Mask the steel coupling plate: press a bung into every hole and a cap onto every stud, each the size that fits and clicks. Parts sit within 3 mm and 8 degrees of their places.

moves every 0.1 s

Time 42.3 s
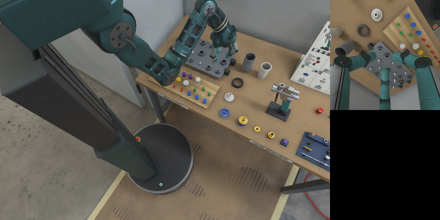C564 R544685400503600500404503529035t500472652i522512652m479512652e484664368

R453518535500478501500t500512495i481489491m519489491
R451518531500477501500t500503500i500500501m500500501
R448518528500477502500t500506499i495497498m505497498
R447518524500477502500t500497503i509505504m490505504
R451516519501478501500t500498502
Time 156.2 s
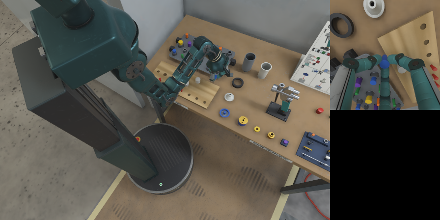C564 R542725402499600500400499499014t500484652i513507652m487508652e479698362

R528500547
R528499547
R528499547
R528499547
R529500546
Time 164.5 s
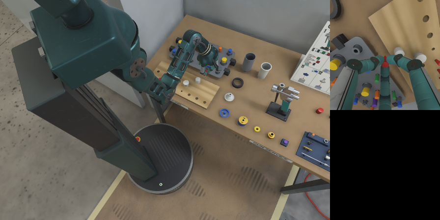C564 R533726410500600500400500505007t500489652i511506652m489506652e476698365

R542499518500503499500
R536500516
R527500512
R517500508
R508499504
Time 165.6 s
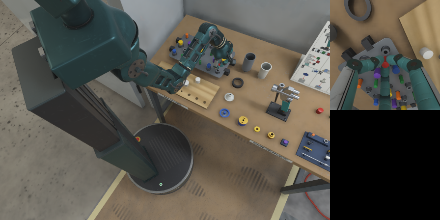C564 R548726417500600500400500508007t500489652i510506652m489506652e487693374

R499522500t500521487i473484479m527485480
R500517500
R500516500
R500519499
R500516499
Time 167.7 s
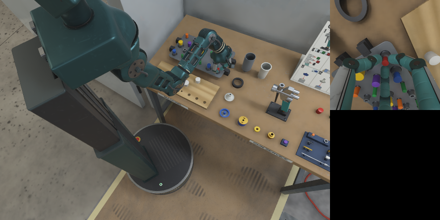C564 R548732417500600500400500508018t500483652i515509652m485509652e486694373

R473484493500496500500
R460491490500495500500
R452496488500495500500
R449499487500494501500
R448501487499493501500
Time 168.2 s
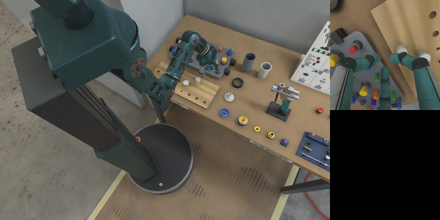C564 R528728411501600501400501500023t500480652i517510652m483510652e474699364

R448501486499494501500
R448501486500495501500
R448501487500495501500
R449502487500495501500
R454506488500495501500
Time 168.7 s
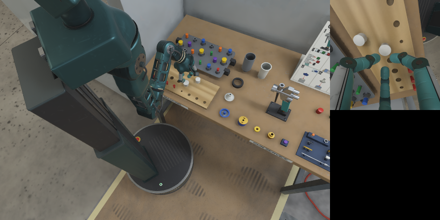C564 R503728404501600500400501490023t500480652i517510652m483510652e461702348

R461510490500495501500
R472511493499495501500
R482509496500496501500
R492505499500498501500
hold
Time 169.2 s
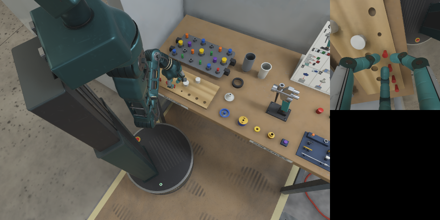C564 R488732400501600500402501482023t500480652i517510652m483510652e459701337

hold
hold
R500510500
R500520500
R500521500
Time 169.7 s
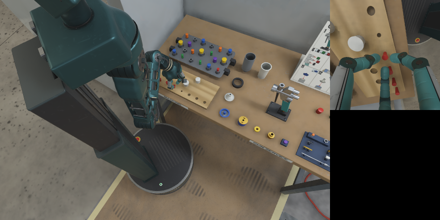C564 R488736400500600500402500482023t500480652i517510652m483510652e459701336

R500516500
R500509500
R500503500
hold
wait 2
R500501500t500501500i498499500m502499500
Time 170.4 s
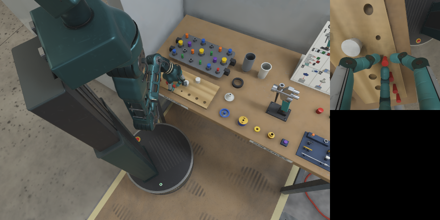C564 R488741400500600500402500482023t500480652i517510652m483510652e458701334

R500502500t500504500i496498500m504498500
hold
Rt500504500i496498500m504498500
Rt500504500i496498500m504498500
R500499500i496498500m504498500
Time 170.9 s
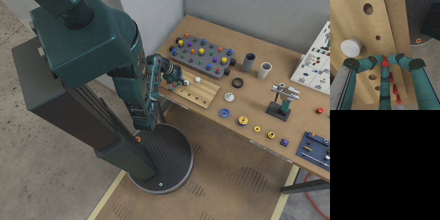C564 R488741400500600500402500482012t500486652i513507652m488507652e458701334

R500492500t500504500i496498500m504498500
R501483501t500501499i497498498m503498498
R504472505t500504498i493496496m507496496
R510466510t500507496i489494493m511494493
R521471522t500508496
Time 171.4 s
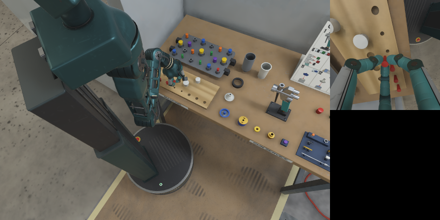C564 R490730402500600501402500482008t500487652i511506652m490506652e459701340

R531482532
R537491538
R538497540t500507497
R538499540
R538500540
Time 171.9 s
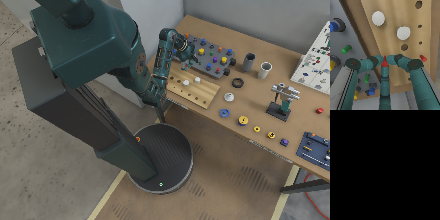C564 R505726419500600500402499482008t500487652i511506652m490506652e468699365

R538500540
R538500540
R538499541
R538500541
R538500541
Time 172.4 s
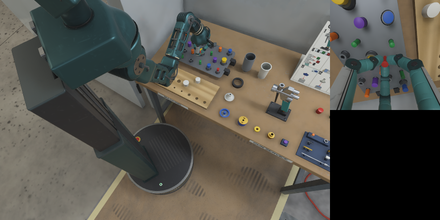C564 R527725443499600499402499482008t500487652i511506652m490506652e481690386

R537500539
R534500536
R529500531
R522500524
R514500516
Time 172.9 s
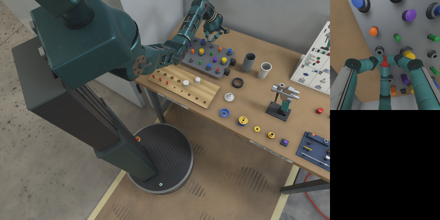C564 R543725461499600499402499482008t500487652i511506652m490506652e493674401

R506501508
hold
hold
Ri491494495m509494495
R500502500t500509495i488492493m511492493
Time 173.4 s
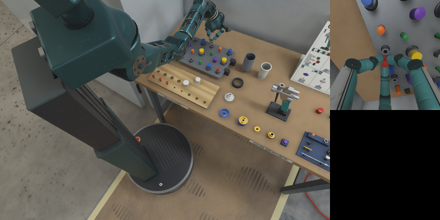C564 R545725463500600500402500482008t500487652i511506652m490506652e494672403

R499511500t500516491i480487486m520488486
R499521500t500521487i475484480m525485480
R499522500i475484480m525485480
R500517500i475484481m525485481
R500516500i475484481
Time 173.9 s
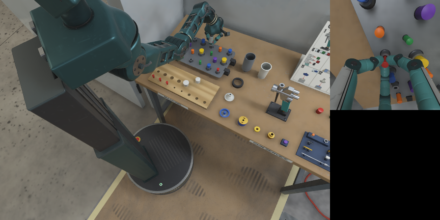C564 R545733463500600500402500482006t500488651i510506651m491505651e494672403

R499519500i475484481m524485481
R499516500
hold
R500504500
R500498500
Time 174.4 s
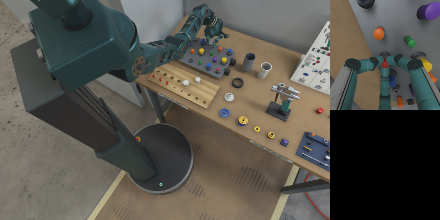C564 R544736463500600501402501482006t500488651i510506651m491505651e494672403

R500497500
Ri474485480m525485480
hold
hold
R500499500t500510495i486492492m514492492
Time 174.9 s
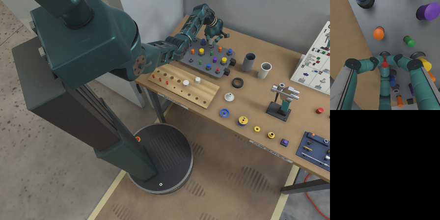C564 R544735463500600500402500482006t500488651i510506651m491505651e494672403

R500500500t500500499i499500500m501500500
Rt500499500i501500500m499500500
R500501500t500499499i501500499m499501499
Rt500499499i501501499m499501499
R500500500t500498500i502501500m498501500
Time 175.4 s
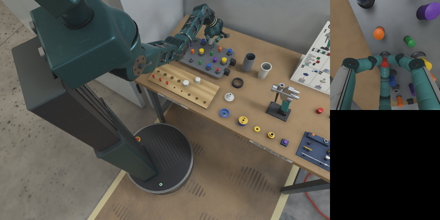C564 R545735463500600500402500482011t500486651i512507651m488507651e494672403

R500492500t500497500i502501500m498501500
R498485498t500499500
R489482491t500499500i502501500m497502500
R477485482t500498501i503501501m497502501
R467490474500499500500
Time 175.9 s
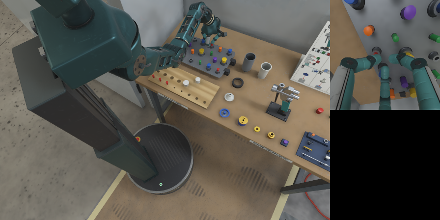C564 R539728458501600501402501482019t500482651i515509652m485509652e490678399

R460496468500498500500t500498501i502501501m498501501
R457500465499497501500t500498501
R457501465499497501500
R457501466
R456501466
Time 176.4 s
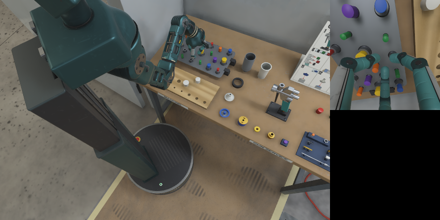C564 R517728439501600501402501479022t500480652i517510653m483510652e476693381

R457501466499499501500
R457501465499498501500
R457501465499498501500
R457501465499498500500
R457501465
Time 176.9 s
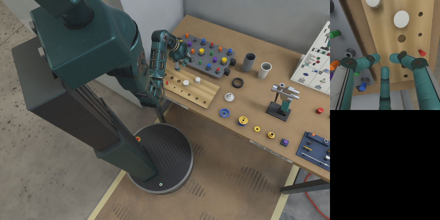C564 R495728421501600501403501476022t500480652i517510653m483510652e465700361

R458502466499499501500
R462506470499499501500
R468510475500498501500
R477511482
R485509488
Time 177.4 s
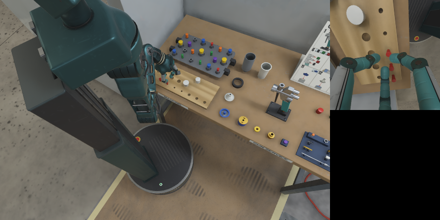C564 R479731407501600501404501473022t500480652i517510653m483510652e461702343

R493505495
R498502498
hold
hold
R500510501
R501519501
